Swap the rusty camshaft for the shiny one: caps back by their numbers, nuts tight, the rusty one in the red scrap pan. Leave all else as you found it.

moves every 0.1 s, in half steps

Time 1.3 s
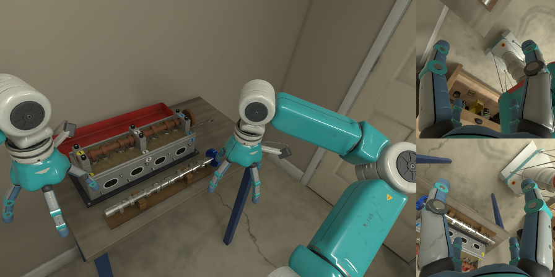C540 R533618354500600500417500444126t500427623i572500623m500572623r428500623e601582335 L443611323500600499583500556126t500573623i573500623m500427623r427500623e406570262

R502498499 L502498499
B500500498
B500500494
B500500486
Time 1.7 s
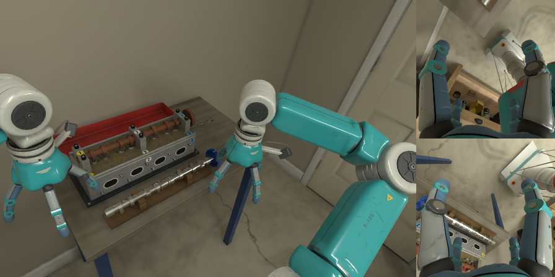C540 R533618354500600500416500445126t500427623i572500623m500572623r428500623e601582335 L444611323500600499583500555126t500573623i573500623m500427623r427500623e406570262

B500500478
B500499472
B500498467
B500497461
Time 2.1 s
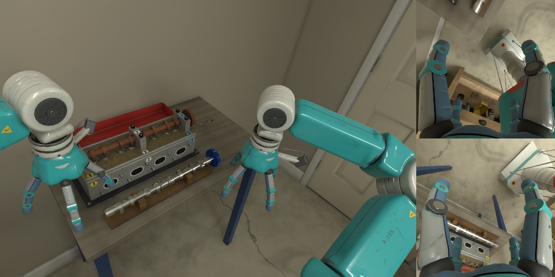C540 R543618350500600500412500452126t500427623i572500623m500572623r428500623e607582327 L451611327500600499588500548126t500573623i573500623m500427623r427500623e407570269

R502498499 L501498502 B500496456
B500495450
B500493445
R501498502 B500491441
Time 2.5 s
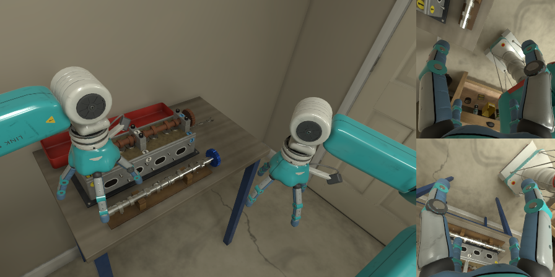C540 R558618342500600500406500466126t500427623i572500623m500572623r428500623e618582310 L464611333500600499594500534126t500573623i573500623m500427623r427500623e412570282

B500490436
B501488431
B502486427
R502498499 L503498500 B502484425
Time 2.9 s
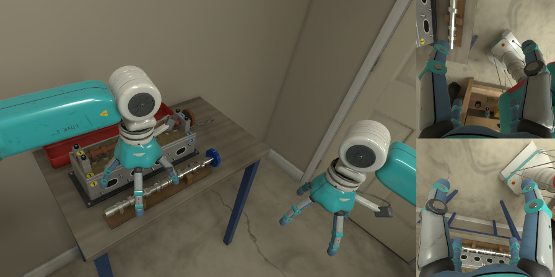C540 R577618327500600500401500487126t500427623i572500623m500572623r428500623e628582284 L483611338500600499599500513126t500573623i573500623m500427623r427500623e421570298

B503481424
B504479423
B504477424
B504475429
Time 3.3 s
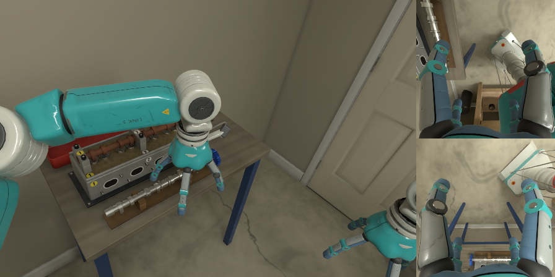C540 R595618306500600500401500512126t500427623i572500623m500572623r428500623e634582251 L507611341500600499599500488126t500573623i573500623m500427623r427500623e437570317

B503472428
B502470427
B502467427
R500498500 L500498500 B502465426
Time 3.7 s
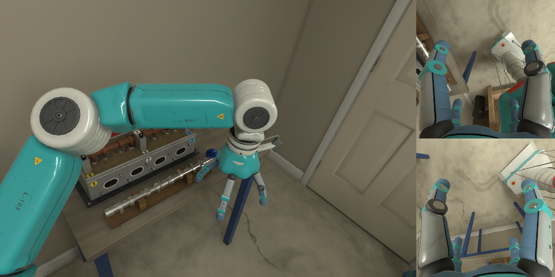C540 R607618281500600500407500537126t500427623i572500623m500572623r428500623e631582218 L531611337500600499593500463126t500573623i573500623m500427623r427500623e456570332

B502462432
B502459438
B502456442
B501454445
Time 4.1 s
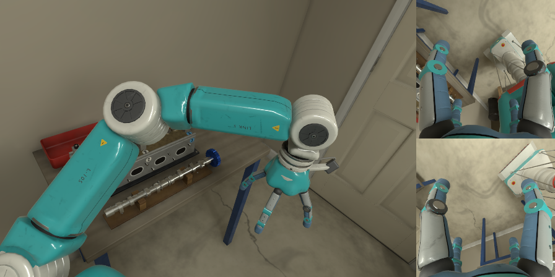C540 R613618256500600500419500559126t500427623i572500623m500572623r428500623e620582189 L552611329499600499581500442126t500573623i573500623m500427623r427500623e480570343

B500451448
B499449452
B499446457
B499444461
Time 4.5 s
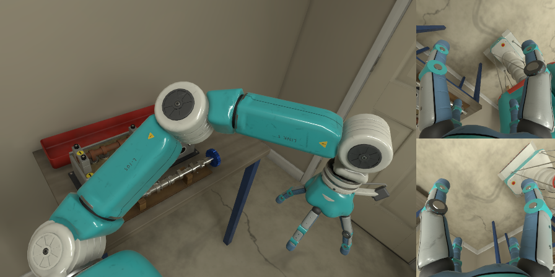C540 R613618236500600500432500574126t500427623i572500623m500572623r428500623e606582168 L568611319499600500568500427126t500573623i573500623m500427623r427500623e500570347

R501498502 B499442465
B498441470
B497439477
B497437479
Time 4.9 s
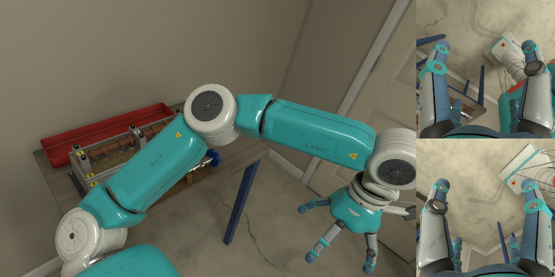C540 R613618227500600500439500580126t500427623i572500623m500572623r428500623e597582158 L576611314499600500561500421126t500573623i573500623m500427623r427500623e513570348

B497437467
B498437461
B500436467
B503434479
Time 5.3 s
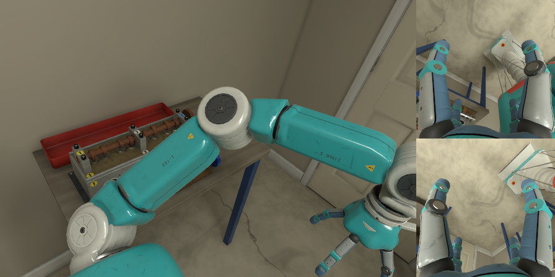C540 R608618216500600500447500585126t500427623i572500623m500572623r428500623e588582150 L580611306499600500553500415126t500573623i573500623m500427623r427500623e520570346

R501498502
B508433514
R500496503 L497496503 B513433527
B521433541
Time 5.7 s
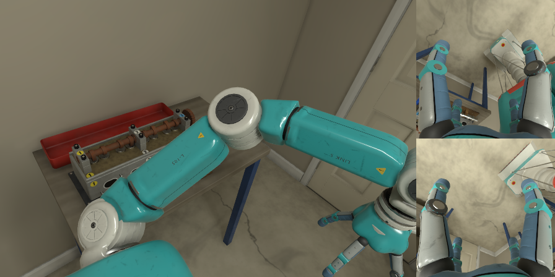C540 R610618216500600500449500586126t500427623i572500623m500572623r428500623e586582148 L583611306499600500551500414126t500573623i573500623m500427623r427500623e525570347

B529434562
R502500506 L502500506 B536436578
B541438590
B545441598
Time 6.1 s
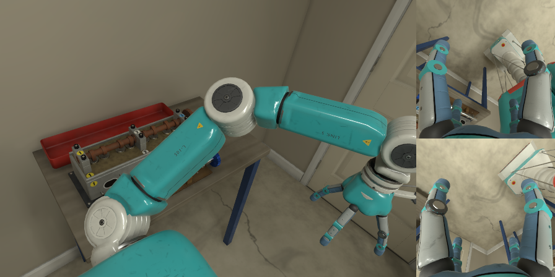C540 R625618240500600500437500577126t500427623i572500623m500572623r428500623e609582167 L585611326499600500564500423126t500573623i573500623m500427623r427500623e522570356

L497498500 B548444602
R500498503500498500500 B549447605
L500498503500498500500 B549450605
B547453602
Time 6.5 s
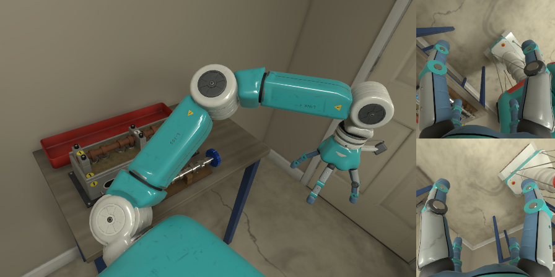C540 R641618278500600500421500561126t500427623i572500623m500572623r428500623e640581203 L583611353500600500579500439126t500573623i573500623m500427623r427500623e514570368

B542456596
B535458588
B528461577
B520464565
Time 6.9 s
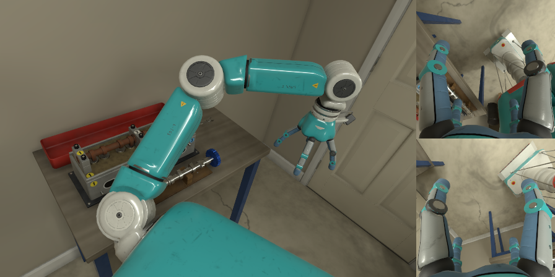C540 R647618309500600500412500547126t500427623i572500623m500572623r428500623e661581237 L578611373499600499588500453126t500573623i573500623m500427623r427500623e507570377

B512465553
L498496494 B504467540
R496496493 B500468534
R497496497500502500500 B499470520
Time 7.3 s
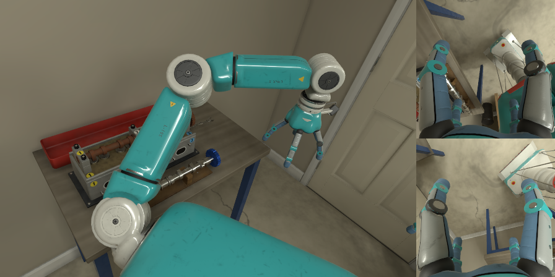C540 R646618320500600500408500540126t500427623i572500623m500572623r428500623e667581252 L572611378500600499592500461126t500573623i573500623m500427623r427500623e501570377

L502500499500502500500 B501471519
B504471533
B506472547
R497498500 B508472564
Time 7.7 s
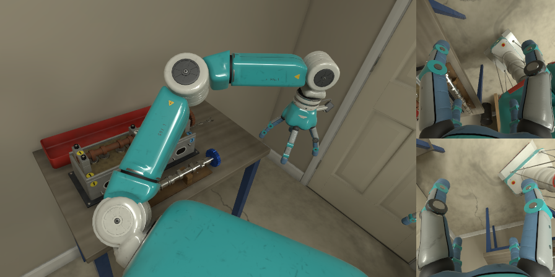C540 R646618328499600500407499536126t500427623i572500623m500572623r428500623e669582259 L569611382500600500593500464126t500573623i573500623m500427623r427500623e499570378

B509474574
L500498503 B511476583
R498498501 L498498501 B513477591
B515480597
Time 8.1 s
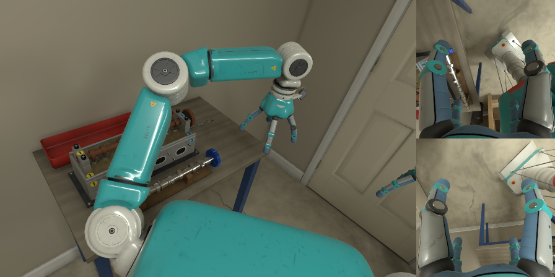C540 R641618350500600500402500520126t500427623i572500623m500572623r428500623e674582285 L555611392500600500598500480126t500573623i573500623m500427623r427500623e488570377

R498498501500498500500 L498498501 B516482602
B517485606
L499498498 B518488609
R498498501 B520491610
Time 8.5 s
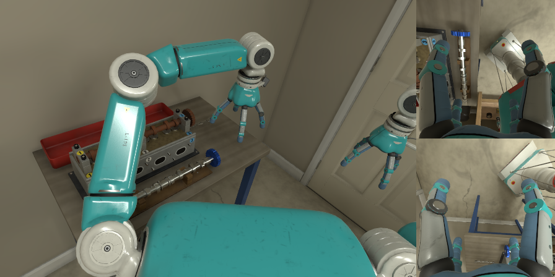C540 R626618380499600500400499496126t500427623i572500623m500572623r428500623e675581323 L534611400500600499600500503126t500573623i573500623m500427623r427500623e472570370

B521494609
B521497607
B521500603
B522503594
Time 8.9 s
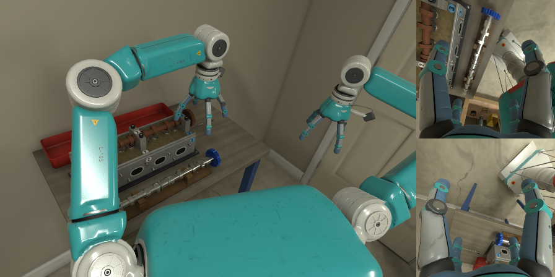C540 R602618410500600500405500469126t500427623i572500623m500572623r428500623e664581367 L507611404500600500595500530126t500573623i573500623m500427623r427500623e456570358

B523506586
R500498500 L498498501 B522508578
B520511567
B519513552
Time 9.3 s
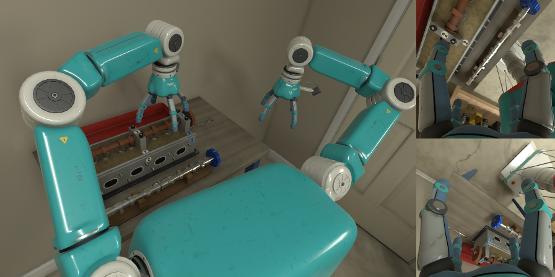C540 R571618432500600499416500445126t500427623i572500623m500572623r428500623e642581408 L481611401500600500584500554126t500573623i573500623m500427623r427500623e444570343

R503498497 B517516537
R502498499500502500500 B514517529
L503498500 B512519523
R502496499 B509521515
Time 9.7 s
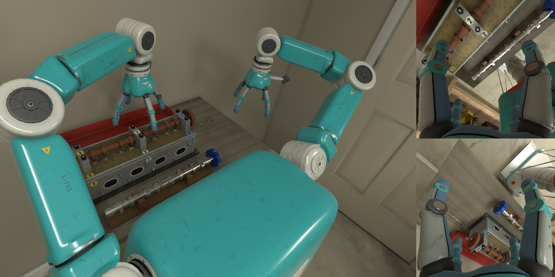C540 R551618441500600499424500434126t500427623i572500623m500572623r428500623e623581430 L466611399500600500575500566126t500573623i573500623m500427623r427500623e437570334

B506522507
R506498498 B504523505
B502523503
hold
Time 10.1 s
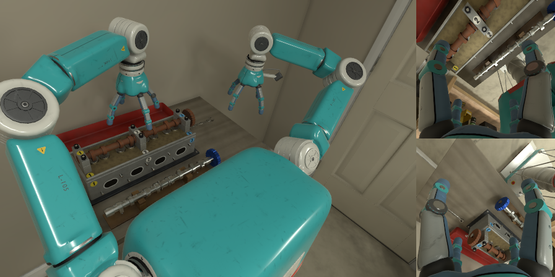C540 R548618443500600499426500433126t500427623i572500623m500572623r428500623e618582435 L464611399500600500574500567126t500573623i573500623m500427623r427500623e436570334

hold
hold
hold
hold
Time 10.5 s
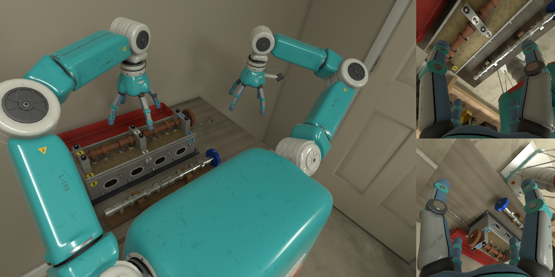C540 R549618443500600499425500433126t500427623i572500623m500572623r428500623e619582434 L465611399500600500574500567126t500573623i573500623m500427623r427500623e436570334

hold
hold
R486498502500526500500t500502500i499500500m500499500r501500500 L492500494500516500500t500498500i498500500m500502500r502500500 B500500500
R470498505500556500500t500510500i490500500m500490500r510500500 L481502490500536500500t500490500i490500500m500510500r510500500
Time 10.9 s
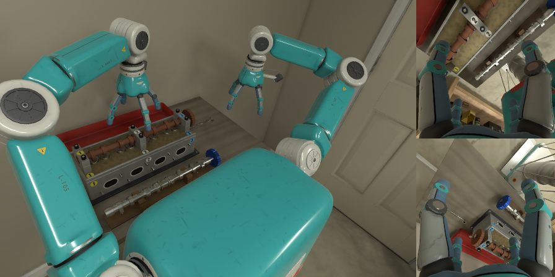C540 R547618443500600499417500444126t500429623i572500623m500572623r428500623e618581434 L464611399500600499580500560126t500571623i571500623m500429623r429500623e435570334

R457496508500578500500t500512500i488500500m500488500r512500500 L470504486500552500500t500488500i488500500m500512500r512500500
R449496512500590500500t500511500i489500500m500489500r511500500 L464506483500562500500t500489500i489500500m500511500r511500500
R447498512500596500500t500508499i490500499m500490499r510500499 L463506482500568500500t500492500i489500500m500511500r511500500
R445498510500600500500t500506500i489500500m500489500r511500500 L462506480500570500500t500494500i489500500m500511500r511500500
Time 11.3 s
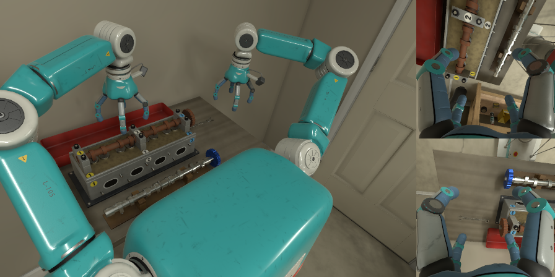C540 R536618446500600499400500507101t500443623i557500623m500557623r443500623e608574435 L456613395500600500598500518101t500558624i557500624m500443624r443500624e428574331

R447496512500600500500t500505500i489500500m500489500r511500500 L462506480500570500500t500495500i489500500m500511500r511500500
R447498512500598500500t500505500i488500500m500488500r512500500 L463506482500570500500t500495500i489500500m500511500r511500500
R447498512501598502500t500506500i489500500m500489500r511500500 L463506482501572502500t500494500i489500500m500511500r511500500e472516479
R448496510503598500500t500507500i489500500m500489500r511500500 L463506482501572502500t500492500i489500500m500511500r511500500e475514480
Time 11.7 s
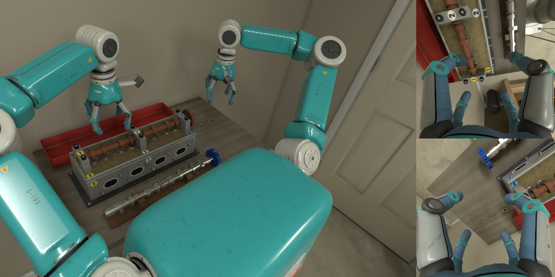C540 R524619449500600500431500572082t500449623i544500623m500544623r456500623e597568436 L447615392500600500594500466082t500551624i544500624m500456624r456500624e421579327

R448496510500598500500t500508500i488500500m500488500r512500500 L463506482500572500500t500492500i488500500m500512500r512500500
R447496512500598500500t500509500i488500500m500488500r512500500e446490504 L462506480500572500500t500491500i488500500m500512500r512500500
R447498512500598500500t500509500i488500500m500488500r512500500e446498507 L462506480498570501500t500491500i488500500m500512500r512500500
R448498510501598502500t500512500i487500500m500487500r513500500e445492497 L463506482498570501500t500489500i487500500m500513500r513500500e483504475
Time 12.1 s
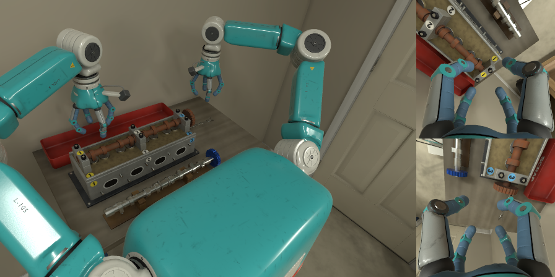C540 R512619452501600499497501600058t500460623i531500624m500531624r469500624e584565436 L439617388500600500564500423058t500540624i531500624m500469624r469500624e416583323

R447496509501598502500t500512500i487500500m500487500r513500500e445494497 L464504483500570500500t500488500i487500500m500513500r513500500e485502473
R447494509501600502500t500512500i491500500m500492500r508500500e443496499 L466502482500566500500t500487500i491500500m500509500r509500500e482510479
R447498512500598500500t500513499i494500499m500494499r506500499e442502500 L471504485500554500500t500487499i493500499m500507499r507500499e484514485
R448498513500596500500t500513500i496500500m500496500r504500500e445504497 L481504490500540500500t500489499i498500499m500502499r502500499
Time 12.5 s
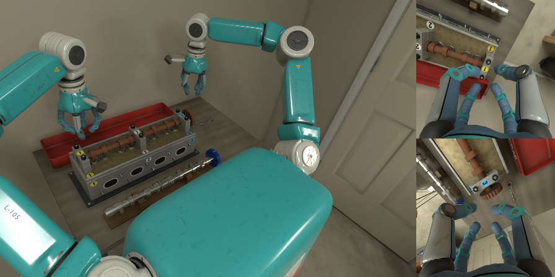C540 R500619454500600500564500576032t500475623i520500623m500521623r479500623e572564435 L432618385501600500525500403031t500525623i520500623m500480623r480500623e412584318

R457498508500582500500t500504499i491500497m500491497r509500497 L491500492500522500500t500491496i484500493m500516493r516500493
R468496506501562502500t500513493i476500487m500475487r525500487 Lt500498500i498500500m500502500r502500500
R484496503501534502500t500504499i494500498m500494498r506500498 Lt500495498i492500497m500508497r508500497
R497498500500512500500t500514495i486500492m500486492r514500492 Lt500484493i481500488m500519488r519500488
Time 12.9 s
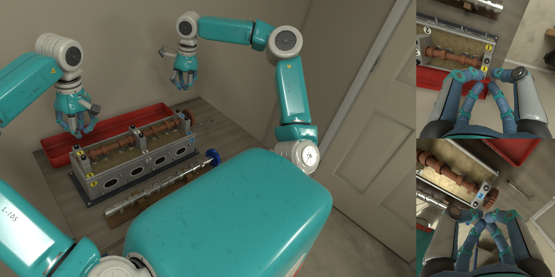C540 R494618456500600500588500547010t500485620i508500619m500508619r492500619e564564434 L431618384501600500518500402017t500518621i512500621m500488621r488500621e411585317

R502498499t500495504i511500505m500510505r489500505 Lt500500501i501500500m500499500r499500500
Rt500496503m500510504 Lt500494497i491500495m500509495r509500495
Ri511500505 Lt500507505i512500506m500489505r488500506
hold
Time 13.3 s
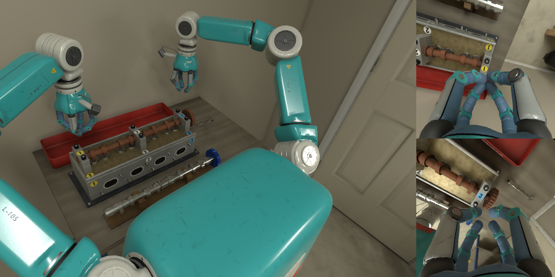C540 R494618456500600500588500547021t500483623i516500623m500517623r484500622e563564434 L431618384501600500519500402011t500514621i510500620m500489620r490500620e411585317

R503494497 L502496499
L503494497i505500502r495500502
Lt500501500
R503496497
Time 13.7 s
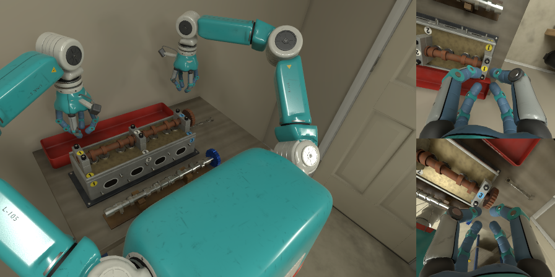C540 R494618456500600500588500547022t500482623i518500623m500518623r483500623e564564434 L431618384501600500519500402022t500518623i518500623m500482623r482500623e412585317

hold
hold
R491532502 L496532501
R484570506 L490568503
R478596508e476528518 L485594505
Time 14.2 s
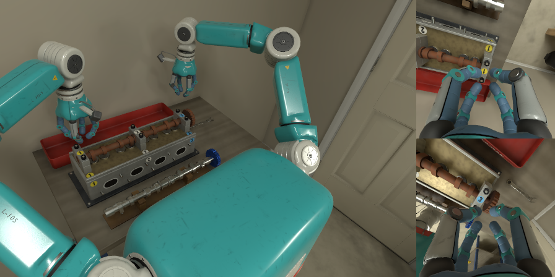C540 R493625456500600500588500547022t500482623i518500623m500518623r483500623e562567436 L430625385501600500519500402023t500518623i518500623m500482623r482500623e410589317

R478598508e472528516 L487596503
R489576502 L494576500501500502500
R497548500 L499548498
R502522499 L502522499
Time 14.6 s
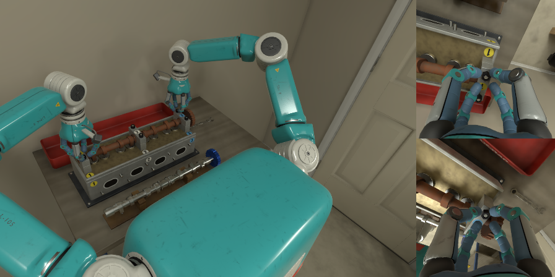C540 R490643457500600500588500547022t500482623i518500623m500518623r483500623e558572439 L428642385500600500519500402023t500518623i518500623m500482623r482500623e406596316

hold
hold
hold
R502498499t500505500i495500500m500496500r504500500 L502496499500498500500t500495500i495500500m500504500r505500500
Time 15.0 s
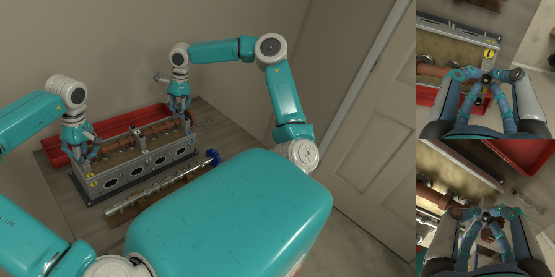C540 R490644457500600500588500547022t500482623i518500623m500518623r483500623e558572439 L428643385500600500519500402023t500518623i518500623m500482623r482500623e406597316

R502498499501498502500 L502498499500496500500
R502498499501496502500t500505500i495500500m500495500r504500500 L502498499500496500500t500495500i494500500m500505500r506500500
R502496499500494500500t500505500i494500500m500495500r505500500 L502498499500496500500t500495500i499500500m500505500r506500500
R502498499500494500500i494500500m500495500 L502498499500494500500t500495500i500500499m500505500r501500500
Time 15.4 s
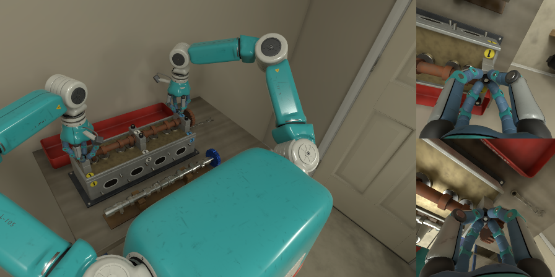C540 R490644457500600500587500549013t500487624i513500624m500513623r487500623e558572439 L428643385500600500522500402013t500513624i515500624m500486623r487500624e406597316

R502498499500492500500t500500499i499500499m500495500r505500500 L502498499500490500500t500500499m500505500
R502498499500476500500t500505497i492500496m500494497r506500497 L502498499500476500500m500505500r500500499
R502500499500454500500t500515491i479500487m500482488r519500488 L502498499500456500500t500493496i491500496m500508496r511500495
R502498499500426500500t500523486i469500477m500472478r529500478e505512509 L502498499500426500500t500483491i479500488m500519487r523500486
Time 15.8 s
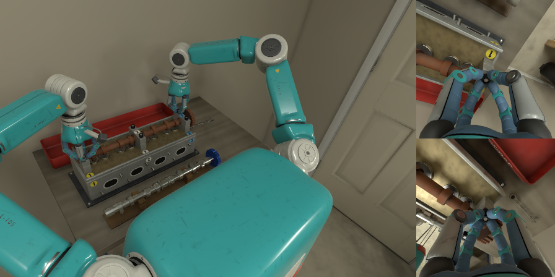C540 R489644457500600500576500565009t500489623i512500623m500511623r488500623e559573440 L428643385500600500540500408010t500513623i513500622m500489624r487500624e406596316

R502496499500402500500t500524483i466500473m500470475r532500474 L502498499500402500500t500475485i470500478m500529476r533500476e506482498
R502496499500390500500 L502496499500390500500t500475483i470500477m500531474r533500474
R502496499500388500500t500523484m500470476 L502496499500388500500t500481488i477500485m500524482r526500482
R502496499500388500500i468500474e506518513 L502496499503388500500t500482489i479500487m500523484r524500484
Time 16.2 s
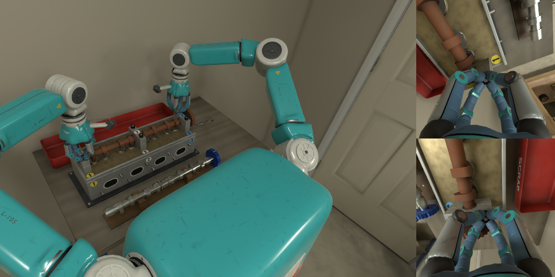C540 R489644457500600500510500600007t500490623i511500623m500510622r489500622e560578444 L428643385500600499592500462007t500511623i510500621m500490623r489500623e407593316

R502496499500388500500 L502496499503388500500
R502496499500388500500 L502496499500388500500
R502496499500388500500e503516510 L503496500500388500500e510478499
R502496499500388500500 L503496500500388500500
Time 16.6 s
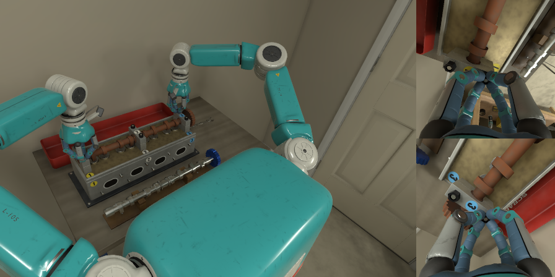C540 R489644457500600500433500574007t500490623i511500623m500510622r490500622e561581446 L428643385500600500591500542008t500511623i511500622m500490623r489500623e409589315

R502496499500388500500 L502496499502388499500t500481489i477500485m500525482r526501483
R503496500500388500500e504514507 L503496500501388502500t500482489i479500486m500523483r524501484
R503496500500388500500 L503496500501386502500t500481489i477500485m500525482r526501483
R503496500500388500500 L503496500500388500500t500479486i475500481m500528478r528501479e511478498
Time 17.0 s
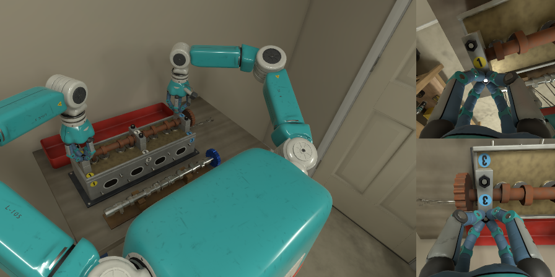C540 R489644457500600500400500500007t500490623i511500623m500510622r490500622e561585448 L428643385500600500529500596008t500510623i511500622m500490623r489500623e410586315

R503496500500388500500 L500496500502388499500t500477484i472500478m500530475r531501476
R503496500501388502500e501512507 L501496502500388500500t500476483i471500477m500531474r532500475
R503496500500386500500 L503496500500388500500
R503496500500386500500 L503496500501388502500
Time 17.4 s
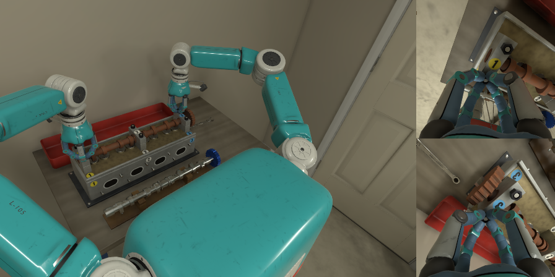C540 R489644457500600500433500426007t500490623i511500623m500510622r489500622e562588450 L428643385500600500449500586007t500510623i510500622m500490623r490500623e413581315

R503496500500388500500e501510504 L500496500501388502500e516476500
R503496500501388502500 L501496502500388500500
R503496500500388500500 L501496502500386500500
R503496500500388500500e501510504 L500496500502386499500
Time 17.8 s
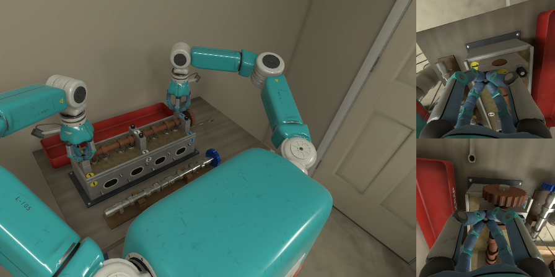C540 R489644457500600500509500400007t500490623i510500623m500510622r489500622e562592451 L428643385500600500402500520007t500510623i511500622m500490622r490500623e416576315

R503496500500388500500 L500496500502388499500
R503496500500388500500 L502496499500388500500e522472505
R503496500500396500500 L503496500500396500500
R503496500501434502500 L503496500500434500500
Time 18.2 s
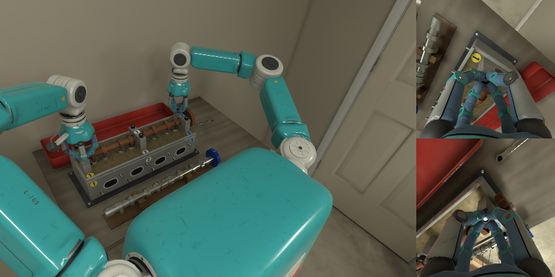C540 R489644457500600500579500438007t500490623i510500623m500510622r489500622e562594452 L428643385500600500418500443007t500510623i510500622m500490622r490500623e420571315

L502496499500476500500
R503496500500496500500 Lt500479486i473500480m499529477r528501479
Lt500478484i472500478m500530475r530501477
Lt500483489i479500486m499524483r523501485
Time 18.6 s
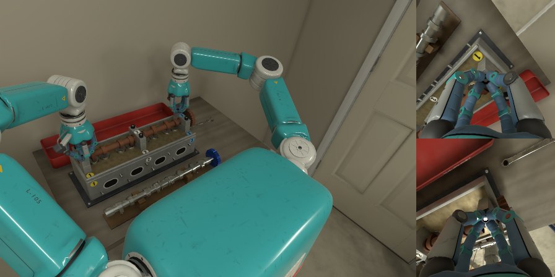C540 R489644457500600500585500448007t500490623i510500623m500510622r489500622e562595452 L428643385500600500425500434007t500510623i510500622m500490622r490500623e421570315

Rt500518489i474499482m500476483r525499483 Lt500487492i483500490m500518488r518501489
R503496500500504500500t500506497i490500495m500491495r509500495 L501496502500502500500t500495498i494500497m500507497r507500497
R503496500500506500500t500499500i501500500m500501500r499500500 L500496500500504500500t500501500i501500500m500499500r499500500
R503496500500506500500t500498500i502500500m500502500r498500500 L502496499500504500500t500502500i501500500m500498500r498500500
